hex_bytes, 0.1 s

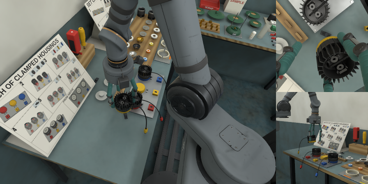R -8 591 436, 9 100 2, 98 -8 -20, 83. Base. Camera 1521, 8 78 62, 99 -10 0

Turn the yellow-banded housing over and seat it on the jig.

85681C7EB7F17627C8732800800800
